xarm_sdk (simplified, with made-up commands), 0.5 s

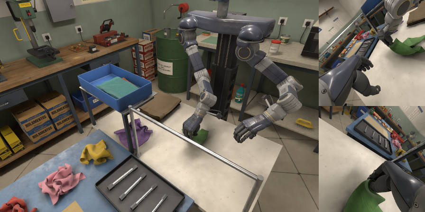R 510 184 77, 3 -1 -100, 99 -14 3, 0, tips 16 39 125, 22 51 126, 3 47 125, -13 47 121, -28 49 109. L 426 418 186, 14 -10 -99, -78 60 -17, 62, tips 15 -8 124, 21 -85 125, 4 -85 125, -12 -86 121, -28 -88 109. Base. Camera 1137 610 845, -55 -59 -58, -71 70 -5
right.set_servo_cartesian([510.2, 183.7, 77.5, 178.1, 0.3, 82.1])
right.set_gripper_position(0)
right.move_thumb(15.7, 39.0, 125.0)
right.move_index(21.5, 50.9, 125.8)
right.move_middle(3.2, 47.5, 125.3)
right.move_ring(-12.9, 47.1, 121.4)
right.move_little(-27.8, 49.2, 109.2)
left.set_servo_cartesian([426.1, 418.3, 186.5, -170.2, 0.0, -127.8])
left.set_gripper_position(550)
left.move_thumb(15.3, -8.1, 123.9)
left.move_index(20.8, -85.1, 125.2)
left.move_middle(3.7, -85.3, 124.8)
left.move_ring(-12.3, -86.1, 121.4)
left.move_little(-27.6, -87.7, 109.3)
base.move(0.0, 0.0, 0.0)

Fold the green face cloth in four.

right.set_servo_cartesian([520.9, 191.0, 40.5, 176.8, 0.1, 93.4])
right.move_thumb(20.5, 80.7, 100.9)
right.move_index(18.4, 26.9, 114.1)
right.move_middle(5.8, 35.3, 118.6)
right.move_ring(-12.9, 47.0, 121.4)
right.move_little(-27.8, 49.9, 109.2)
left.set_servo_cartesian([424.5, 416.2, 172.6, -170.1, -0.1, -128.1])
left.move_thumb(15.4, -8.2, 123.9)
left.move_index(20.8, -85.3, 125.2)
left.move_middle(3.7, -85.4, 124.8)
left.move_ring(-12.3, -86.1, 121.3)
left.move_little(-27.3, -88.2, 109.6)
